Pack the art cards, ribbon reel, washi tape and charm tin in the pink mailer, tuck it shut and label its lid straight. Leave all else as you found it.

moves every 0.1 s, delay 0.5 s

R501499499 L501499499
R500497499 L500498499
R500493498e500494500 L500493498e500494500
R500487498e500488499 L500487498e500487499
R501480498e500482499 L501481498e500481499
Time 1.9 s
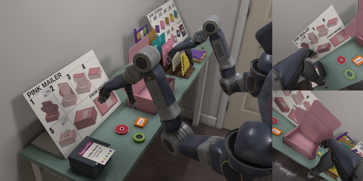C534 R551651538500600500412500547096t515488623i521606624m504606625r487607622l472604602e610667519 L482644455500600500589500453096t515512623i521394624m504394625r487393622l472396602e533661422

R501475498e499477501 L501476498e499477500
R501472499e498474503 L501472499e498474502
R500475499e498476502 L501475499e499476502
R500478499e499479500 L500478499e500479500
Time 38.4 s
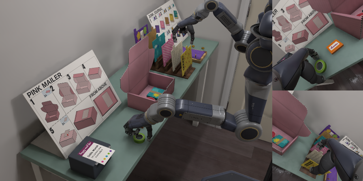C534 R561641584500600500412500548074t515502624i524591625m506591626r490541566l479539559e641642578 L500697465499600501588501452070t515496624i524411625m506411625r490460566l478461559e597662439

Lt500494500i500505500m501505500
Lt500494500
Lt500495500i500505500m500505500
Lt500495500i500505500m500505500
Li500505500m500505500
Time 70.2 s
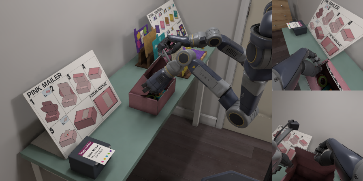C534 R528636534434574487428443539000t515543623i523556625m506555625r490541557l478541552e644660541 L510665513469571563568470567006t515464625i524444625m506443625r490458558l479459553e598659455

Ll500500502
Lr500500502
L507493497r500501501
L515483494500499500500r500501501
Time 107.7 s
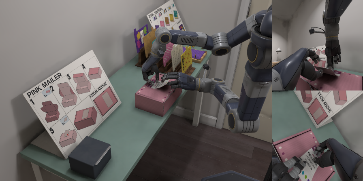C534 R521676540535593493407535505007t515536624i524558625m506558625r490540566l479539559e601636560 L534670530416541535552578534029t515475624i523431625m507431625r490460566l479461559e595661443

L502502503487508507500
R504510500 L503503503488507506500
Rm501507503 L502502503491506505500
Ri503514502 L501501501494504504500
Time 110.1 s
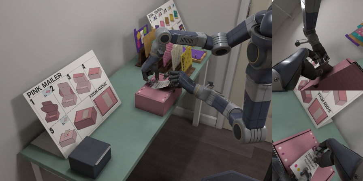C534 R521676540535593493407535505006t515536624i524558625m506557626r490540566l479539559e601636560 L536671534417537541533593484021t515472624i523437625m507435625r490460566l479461559e597661432

Lt500496500i500504500m500505500
Lt500496500i500504500m500505500
Ri502511503m500505502 Lt500496500i500504500m500505500
Lt500496500i500504500m500505500
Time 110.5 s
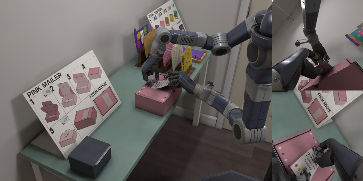C534 R521676540535593493407535505006t515536624i524558625m506557626r490540566l479539559e601636560 L537671534417537541533593484013t515468624i524441625m507440625r490460566l479461559e597661432

Lt500496500i500504500
Ri502511502 Lt500496500
Lt500499499i500500499
Lt500492497i499503498m499505497r500500499l500499499
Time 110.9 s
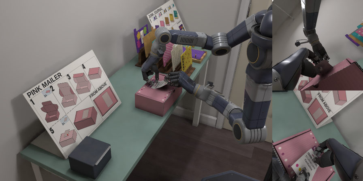C534 R521676540535593493407535505006t515536624i524558626m507558626r490540566l479539559e601636560 L537671534417537541533593484003t515464624i524445625m507447625r490460566l479461559e597661432

Rm500505502 Lt501486495i498506498m499508496r500500497l500500498
Lt501483493i498507497m499509495l501500497
Lr500500497l501499497
L500500499r500500497l501499497
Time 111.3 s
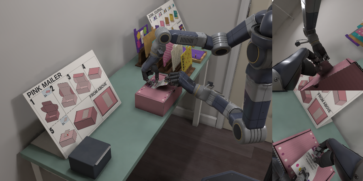C534 R521676540535593493407535505006t515536624i524557625m506558625r490540566l479539559e601636560 L536671534417537541533593484000t515462625i524448625m507448626r490460566l479461559e597661432

L500500498500502500500t501484494
L500500497500503500500r500500497l500500498
L499500496500504500500m498509496r500500497l500500498
L499500496500505500500l500500498
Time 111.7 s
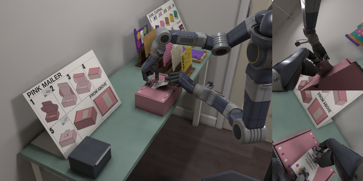C534 R521676540535593493407535505006t515536624i524557625m506558625r490540566l479539559e601636560 L536671534417537541533593484000t515461624i523449624m507450625r490460563l479461556e597661432

Rm501504502 L498500496500505500500r499499498l500499498
L498500496500504500500
hold
Ri502510503 Lr500499499l500499499
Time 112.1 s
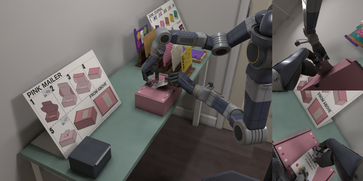C534 R521676540535593493407535505006t515536624i524558625m506558625r490540566l479539559e601636560 L536672533418537544533593482000t516460624i523449624m508450625r491460559l479460554e597661430

Rm500505502
hold
Lt501490497i499504499m499506497
Lt500498499i500501499m500501499
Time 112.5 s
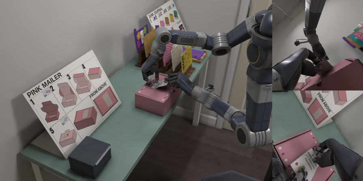C534 R521676540535593493407535505006t515536624i524558625m507557625r490540566l479539559e601636560 L536671532421537549532593480000t516460624i523449624m507450625r490459558l479459552e598661427

Lt500501500i500499500m500499500
Lt500502500i500497500m500498500
Lt500504500i500496500m500496500
Li500496500m500496500
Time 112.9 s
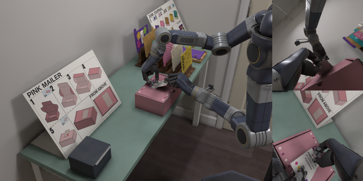C534 R521676540535593493407535505006t515536624i524557626m506557625r490540566l479539559e601636560 L536671532421537549532593480000t516460624i523449625m507450625r490459557l478458551e598661426

Lt499504500i500498500
Li500499500
Rm500506502 Lt498502500
Lt498502500
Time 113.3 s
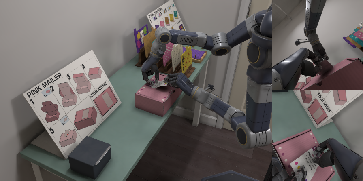C534 R521676540535593493407535505006t515536624i524557626m506557625r490540566l479539559e601636560 L536672532421537549532593481000t517462624i523446625m507448625r490459557l478458551e598661426

hold
hold
L502499499499500498500
Rm501505503 L504498498497500495500t499500500
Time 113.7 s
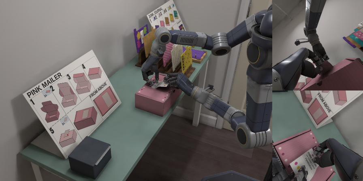C534 R521676540535593493407535505006t515536624i524557626m506557625r490540566l479539559e601636560 L536672532421537549532593480006t516466624i523444624m507445626r490459557l478458551e598661426

L507498496495500492500
Ri501511502 L510497494493500489500t499497499
L514496492492500488500
L517495492493500488500t499494499
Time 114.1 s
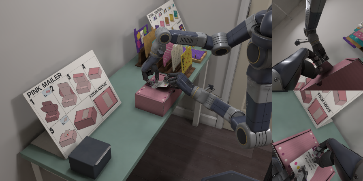C534 R521676540535593493407535505006t515536624i524557626m506557625r490540566l479539559e601636560 L536671532422539549533592480008t516467624i523444624m507445626r490459557l478458551e598661426

Ri502513503m500508503 L512497494495500491500t500497500i500499500m500496499r500502503l501502502
L507499497496500494500t500499501i500498501m499496500r500501506l500502506
L503500499498500497500l500501504
Li500498501r500500503l500501503
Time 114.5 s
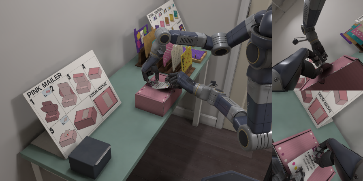C534 R521677540535593493407536505004t515536624i523556625m506555625r490540566l479539559e602636560 L539671529428554544546584472008t515467624i523444624m507445626r490459557l478458551e599660421

Rm501508503 Lr500500502l500500502
Ri502513503 Lr500500502l500500503
L499500500500501500500r500500502l500500502
L498501498500503500500r500500502l500500502
